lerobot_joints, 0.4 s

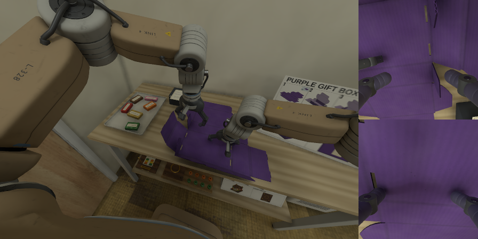R joints 94 0 -108 77 -64 -16 71, 497 -57 16, 38 6 -92, -10 100 2, 82, tips 0 -49 145, 0 49 145. L joints 119 4 -113 83 -69 19 74, 460 97 145, 17 -2 -99, 11 99 0, 65, tips 0 40 142, 0 -41 142. Torso joints 428. Base. Head 19 45. Camera 102 26 520, 67 23 -71, 33 -94 0
{"right_j1.pos": 93.9, "right_j2.pos": 0.4, "right_j3.pos": -108.1, "right_j4.pos": 76.9, "right_j5.pos": -64.1, "right_j6.pos": -15.9, "right_j7.pos": 71.1, "right_grip.pos": 65, "right_thumb_x.pos": 0.0, "right_thumb_y.pos": -49.3, "right_thumb_z.pos": 145.2, "right_index_x.pos": 0.0, "right_index_y.pos": 48.9, "right_index_z.pos": 145.2, "left_j1.pos": 118.6, "left_j2.pos": 3.9, "left_j3.pos": -112.9, "left_j4.pos": 83.3, "left_j5.pos": -69.0, "left_j6.pos": 19.1, "left_j7.pos": 73.7, "left_grip.pos": 51, "left_thumb_x.pos": 0.0, "left_thumb_y.pos": 40.5, "left_thumb_z.pos": 141.7, "left_index_x.pos": 0.0, "left_index_y.pos": -40.9, "left_index_z.pos": 142.3, "t1.pos": 428.1, "forward.pos": 0.0, "left.pos": 0.0, "turn_left.pos": 0.0, "pan.pos": 19.4, "tilt.pos": 45.0}

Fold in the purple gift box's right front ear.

{"right_j1.pos": 93.0, "right_j2.pos": -0.5, "right_j3.pos": -109.2, "right_j4.pos": 75.4, "right_j5.pos": -63.9, "right_j6.pos": -15.5, "right_j7.pos": 69.9, "right_grip.pos": 63, "right_thumb_x.pos": 0.0, "right_thumb_y.pos": -48.6, "right_thumb_z.pos": 145.8, "right_index_x.pos": 0.0, "right_index_y.pos": 47.5, "right_index_z.pos": 146.9, "left_j1.pos": 111.5, "left_j2.pos": -2.4, "left_j3.pos": -114.9, "left_j4.pos": 78.4, "left_j5.pos": -65.6, "left_j6.pos": 14.0, "left_j7.pos": 75.5, "left_grip.pos": 52, "left_thumb_x.pos": 0.0, "left_thumb_y.pos": 41.5, "left_thumb_z.pos": 141.7, "left_index_x.pos": 0.0, "left_index_y.pos": -40.8, "left_index_z.pos": 142.4, "t1.pos": 426.8, "forward.pos": -0.1, "left.pos": 0.0, "turn_left.pos": 0.0, "pan.pos": 19.2, "tilt.pos": 45.0}
